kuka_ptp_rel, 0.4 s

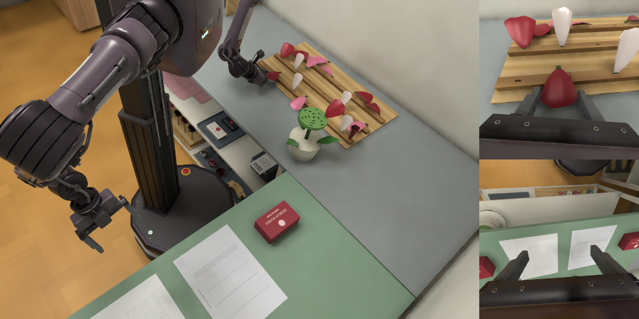R joints -42 102 -82 119 60 -10 105, 69 -450 930, 42 0 -91, 42 89 19, 110. L joints 14 55 -116 77 62 -64 -71, 207 496 772, 50 65 -57, 76 -65 -7, 65. Torso joints 885. Base. Camera 445 -725 1822, -15 57 -81, 93 36 8

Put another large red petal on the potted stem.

L: PTP_REL {A1 1.76, A2 2.99, A3 -1.94, A4 5.36, A5 5.06, A6 -0.58, A7 -5.03}
L: GRIP(41.9)
